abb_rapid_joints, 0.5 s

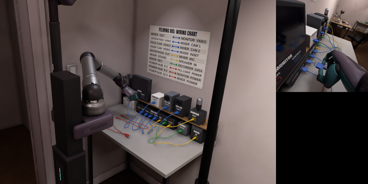R joints -62 69 -45 73 -1 57 137, 599 228 157, 38 -1 -92, -1 -100 1, 6, tips 19 32 107, 18 62 109, 6 45 63, -10 42 56, -20 38 54. Torso joints 785. Base. Camera -591 -1021 858, 66 67 -34, 72 -69 5
MoveAbsJ [-62.4,68.7,-44.7,72.9,-0.9,56.6,137.1], vmax, fine, tool0;
g_MoveTo 6.3;
Set_thumb [19.2,31.9,107.2];
Set_index [17.9,61.7,109.1];
Set_middle [6.3,44.7,62.8];
Set_ring [-9.6,42.1,56.5];
Set_little [-20.4,38.3,53.8];
Set_torso [785.3];
Set_base [0.0,0.0,0.0];

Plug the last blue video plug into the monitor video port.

MoveAbsJ [-57.9,70.9,-43.6,66.9,-0.6,55.5,134.3], vmax, fine, tool0;
g_MoveTo 0.0;
Set_thumb [21.8,60.6,86.9];
Set_index [25.4,32.9,86.6];
Set_middle [6.2,44.7,62.7];
Set_ring [-9.8,42.3,55.9];
Set_little [-19.7,38.3,54.2];
